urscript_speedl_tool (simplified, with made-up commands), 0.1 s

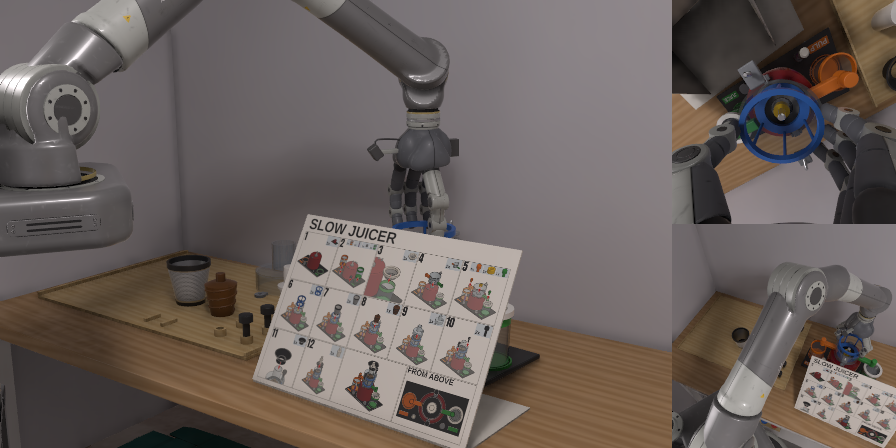R 152 360 1544, 1 100 1, -25 -1 97, 108, tips 0 -70 176, 30 54 178, 0 62 178, -30 54 178. Base. Camera 595, 0 22 97, 100 2 0

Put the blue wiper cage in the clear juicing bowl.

speedl(in_tool([-0.001, 0.004, 0.008, 0.00, 0.00, 0.00]), a=5)
rq_move(77)
set_thumb([0.000, -0.193, -0.010])
set_index([0.000, 0.091, 0.004])
set_middle([0.000, 0.110, 0.000])
set_ring([0.000, 0.103, 0.007])
set_base([0.000, 0.000, 0.00])
